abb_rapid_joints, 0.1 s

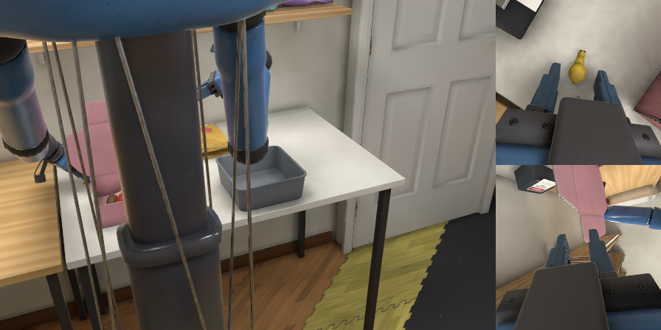R joints 28 10 108 68 -107 113, 508 -220 1075, 34 82 -45, -92 38 0, 29. L joints 2 32 41 36 -62 -79, 657 123 813, 26 -51 -82, -89 -46 1, 48. Torso joints 746. Base. Camera -826 118 1584, 82 -31 -48, -37 -93 -3
T_ROB_R: MoveAbsJ [28.1,10.2,107.9,68.0,-106.8,113.4], vmax, fine, tool0;
T_ROB_R: g_MoveTo 29.1;
T_ROB_L: MoveAbsJ [2.3,32.4,40.9,36.1,-62.5,-79.1], vmax, fine, tool0;
T_ROB_L: g_MoveTo 48.0;
Set_torso [745.6];
Set_base [0.0,0.0,0.0];

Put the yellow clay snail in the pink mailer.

T_ROB_L: MoveAbsJ [1.4,35.7,32.9,37.6,-58.2,-81.5], vmax, fine, tool0;
T_ROB_L: g_MoveTo 45.0;
Set_base [0.0,-0.2,0.0];
